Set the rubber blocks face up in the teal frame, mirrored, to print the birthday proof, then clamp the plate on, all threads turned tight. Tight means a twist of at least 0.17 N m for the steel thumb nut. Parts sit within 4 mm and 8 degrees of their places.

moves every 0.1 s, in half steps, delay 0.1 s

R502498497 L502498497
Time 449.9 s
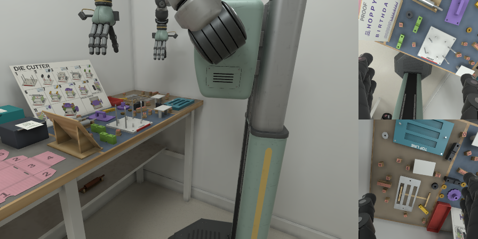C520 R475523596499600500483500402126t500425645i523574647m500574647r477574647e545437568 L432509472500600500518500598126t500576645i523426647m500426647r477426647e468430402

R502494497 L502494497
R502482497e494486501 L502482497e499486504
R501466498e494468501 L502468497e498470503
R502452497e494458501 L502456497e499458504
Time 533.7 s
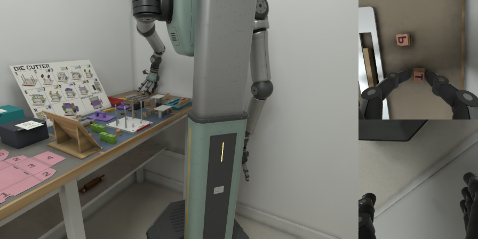C520 R599693551505600503459499591126t500425645i523574647m500574647r477574647e600553510 L451588647481597515562500578019t500519645i523398629m500482647r477399631e456485570

Lt500494500m500505500
Lt500498499m500503499
L498496496t500496498i500502502m500508497r500500499
L498486496i500504504r500503502
L500474497t500494498i500505504m500509497r500504503
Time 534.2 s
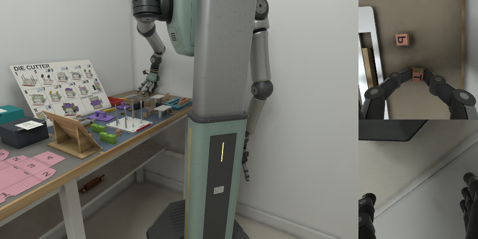C520 R599693551505600503459499591126t500425645i523574647m500574647r477574647e600553510 L451588647481597515562500578014t500516646i523398629m500484647r477400631e456485570

L502456494500496500500i500506505r500503502
L508446486500492500500i500506505
L525456469500476500500i500506505r500499499
L546478447500458500500i500507505
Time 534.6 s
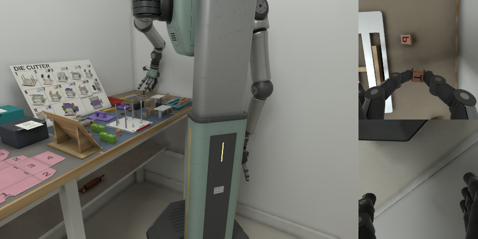C520 R599693551505600503459499591126t500425645i523574647m500574647r477574647e600553510 L452580646480597514560500580013t500515645i523404634m500485647r477409639e452478570

L568490423500438500500i500504503
L579494409502426501500
L586496399502418501500i500501501e518494506
L587498398500416500500i500501500e530478507
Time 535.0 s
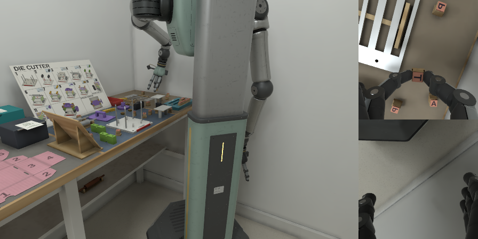C520 R599693551505600503459499591126t500425645i523574647m500574647r477574647e600553510 L465577631476597506521500598013t500515645i523409639m500485647r477410639e450476570

L589498399498416499500i500499499e534476508
L587500398498416499500e533474509
L587500398497416500500i500501501e534474505
L583498400497418500500e524482505
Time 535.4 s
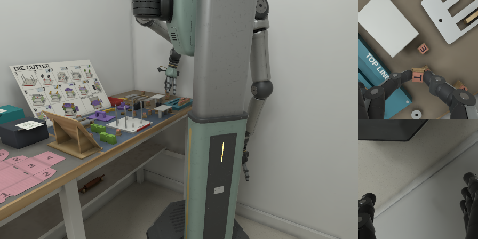C520 R599693551505600503459499591126t500425645i523574647m500574647r477574647e600553511 L485577609478597491460499592013t500515645i523409638m500485647r477410640e455471571

L576498409500426500500e512490504
L560504425500438500500i500499499e502508501
L538514451498460499500e500520500
L519522474498478499500
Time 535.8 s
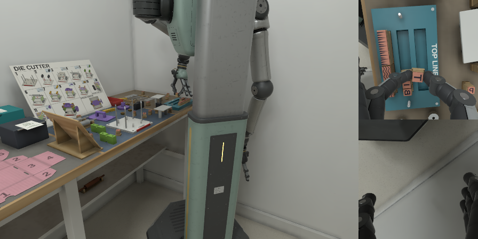C520 R599693551505600503459499591126t500425645i523574647m500574647r477574647e600552511 L501578590485597481418499558013t500515645i523411640m500485647r477410640e458469572

L505520489i500501500
L501514496
L500508497i500503502
hold
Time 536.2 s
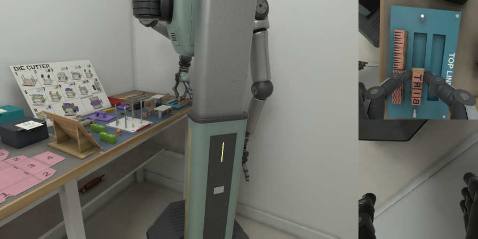C520 R599693551505600503459499591126t500425645i523574647m500574647r477574647e600553510 L504582587487597479413500550013t500515645i523411639m500485647r477410640e459473571

hold
hold
L498498499499498494500
L496498499495498489500
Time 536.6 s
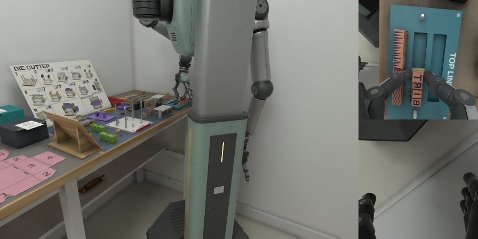C520 R599693551505600503459499591126t500425645i523574647m500574647r477574647e600553510 L504582587488597479413500550013t500515645i523412640m500485647r477410640e459473571

L493498500492498487500
L494500501492498487500
L496500502494500488500
L498500499496500492500
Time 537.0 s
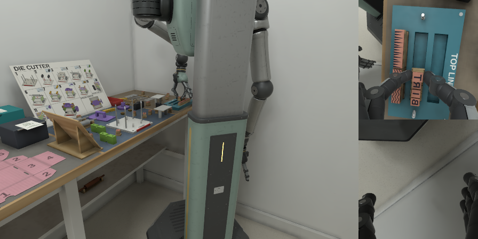C520 R599693551505600503459499591126t500425645i523574647m500574647r477574647e600553510 L503582587497596474413511548013t500515645i523412640m500485647r477410640e454474571

hold
L498498496
hold
hold
L500502500
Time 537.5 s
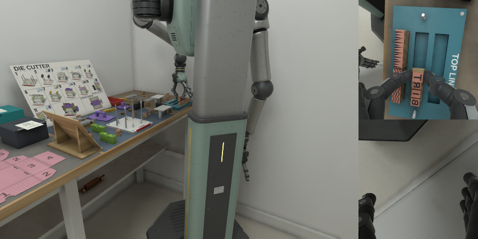C520 R599693551505600503459499591126t500425645i523574647m500574647r477574647e600553510 L503582587500596472413513548013t500515645i523412640m500485647r477410640e452474570

L500504500502500501500
L500506500
L498506499
L498506499
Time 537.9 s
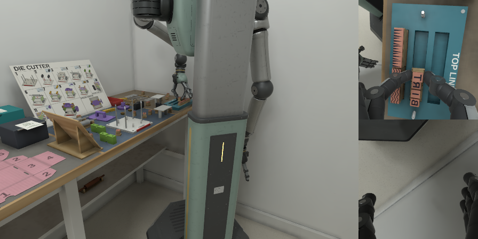C520 R599693551505600503459499591126t500425645i523574647m500574647r477574647e600553510 L503584588499596473413513548013t500515645i523412640m500485647r477410640e453475570

L498504499
L498504499
L501504498
L500504500
